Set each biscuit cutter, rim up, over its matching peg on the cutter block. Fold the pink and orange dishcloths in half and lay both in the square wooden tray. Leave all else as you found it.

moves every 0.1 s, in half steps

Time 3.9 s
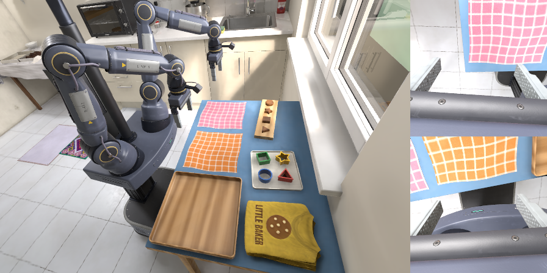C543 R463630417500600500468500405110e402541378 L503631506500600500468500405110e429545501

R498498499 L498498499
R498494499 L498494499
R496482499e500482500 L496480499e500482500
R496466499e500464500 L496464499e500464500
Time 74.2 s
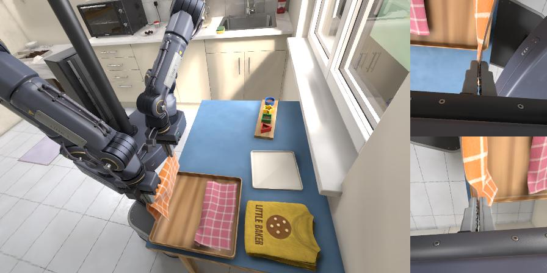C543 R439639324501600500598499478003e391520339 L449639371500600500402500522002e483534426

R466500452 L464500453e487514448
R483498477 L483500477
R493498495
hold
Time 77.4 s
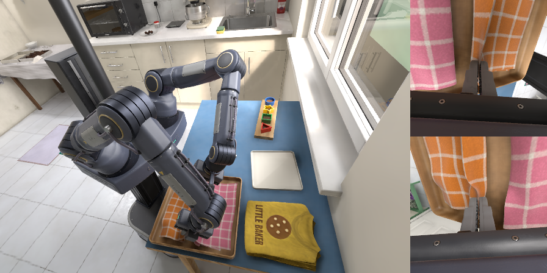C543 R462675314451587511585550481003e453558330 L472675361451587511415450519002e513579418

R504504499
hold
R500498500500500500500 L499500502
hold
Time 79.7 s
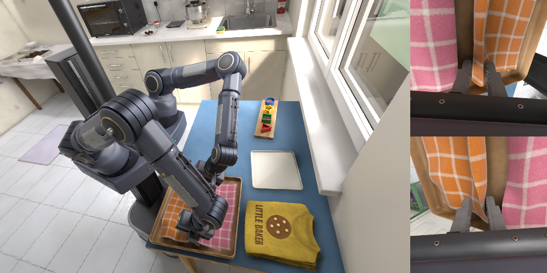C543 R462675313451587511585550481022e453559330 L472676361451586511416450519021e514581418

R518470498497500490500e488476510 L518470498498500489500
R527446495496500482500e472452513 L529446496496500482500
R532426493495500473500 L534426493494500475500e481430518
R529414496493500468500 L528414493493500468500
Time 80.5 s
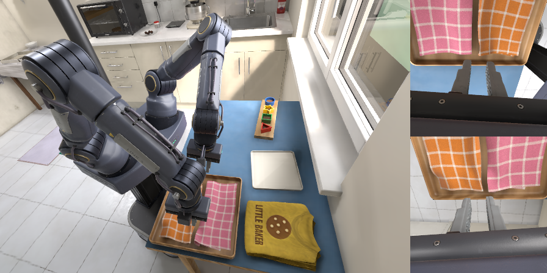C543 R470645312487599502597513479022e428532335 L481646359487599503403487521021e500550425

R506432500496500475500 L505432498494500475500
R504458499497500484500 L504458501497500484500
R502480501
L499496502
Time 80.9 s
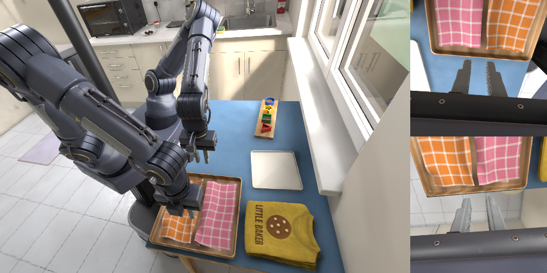C543 R471635311500600500598500478022e416527336 L482636359500600500402500521021e494542428

hold
hold
hold
hold
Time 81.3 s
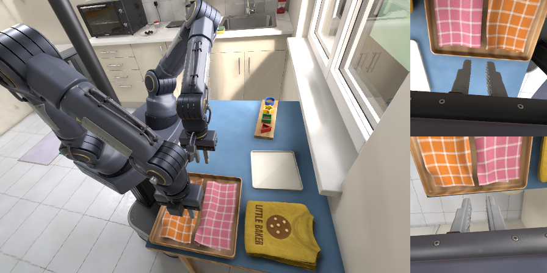C543 R471636311500600500598500478022e416527336 L482636359500600501402499522021e494542428

hold
hold
hold
hold
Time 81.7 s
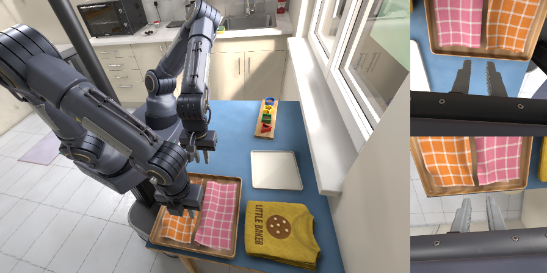C543 R471636311500600500598500478022e416527336 L482636359500600501402499522021e494542428

done
